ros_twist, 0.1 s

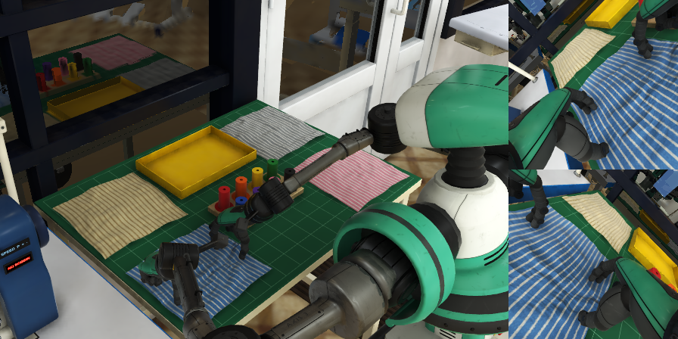R 500 157 815, -1 2 -100, 98 22 0, 56, tips 15 12 125, 24 80 126, 6 86 125, -10 41 64, -21 40 58. L 489 343 816, 0 -4 -100, -98 18 -1, 60, tips 15 -10 125, 24 -85 125, 6 -85 125, -10 -40 66, -21 -39 60. Base. Camera -272 853 1764, 58 -58 -57, -68 -73 4

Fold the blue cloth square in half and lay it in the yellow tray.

right_twist: {linear: {x: 0.000, y: 0.000, z: 0.000}, angular: {x: 0.00, y: 0.00, z: 0.00}}
right_gripper: {position: 0.046}
right_thumb: {thumb_x: 0.000, thumb_y: 0.040, thumb_z: 0.000}
right_index: {index_x: 0.000, index_y: -0.020, index_z: 0.000}
right_middle: {middle_x: 0.000, middle_y: -0.020, middle_z: 0.000}
right_ring: {ring_x: 0.001, ring_y: 0.000, ring_z: -0.020}
right_little: {little_x: 0.003, little_y: -0.001, little_z: -0.013}
left_twist: {linear: {x: 0.000, y: 0.000, z: 0.000}, angular: {x: 0.00, y: 0.00, z: 0.00}}
left_gripper: {position: 0.054}
left_thumb: {thumb_x: 0.000, thumb_y: 0.000, thumb_z: 0.000}
left_index: {index_x: 0.000, index_y: -0.020, index_z: 0.000}
left_middle: {middle_x: 0.000, middle_y: -0.020, middle_z: 0.000}
left_ring: {ring_x: 0.000, ring_y: 0.000, ring_z: 0.000}
left_little: {little_x: 0.000, little_y: 0.000, little_z: 0.000}
cmd_vel: {linear: {x: 0.000, y: 0.000}, angular: {z: 0.00}}
